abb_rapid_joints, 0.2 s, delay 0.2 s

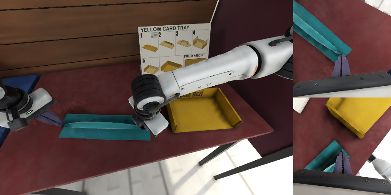R joints 98 13 -104 115 -101 79 -24, 376 -4 64, 22 -1 -98, -78 -61 -17, 2. L joints 111 82 -120 126 78 -71 -88, 394 355 64, 22 -1 -98, -71 68 -17, 2. Torso joints 330. Base. Head 0 49. Camera 148 0 496, 66 0 -75, 0 -100 0
T_ROB_R: MoveAbsJ [97.5,12.9,-104.0,114.7,-100.7,79.0,-23.9], vmax, fine, tool0;
T_ROB_R: g_MoveTo 2.0;
T_ROB_L: MoveAbsJ [111.2,82.2,-120.5,125.8,78.4,-71.1,-88.2], vmax, fine, tool0;
T_ROB_L: g_MoveTo 2.0;
Set_torso [329.6];
Set_base [0.0,0.0,0.0];
Set_head [-0.1,48.7];

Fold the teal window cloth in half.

T_ROB_R: MoveAbsJ [97.1,12.3,-105.0,116.6,-102.3,78.6,-25.8], vmax, fine, tool0;
T_ROB_R: g_MoveTo 0.0;
T_ROB_L: MoveAbsJ [110.3,84.2,-121.0,127.7,76.4,-70.7,-92.4], vmax, fine, tool0;
T_ROB_L: g_MoveTo 1.5;
Set_head [-0.1,48.6];
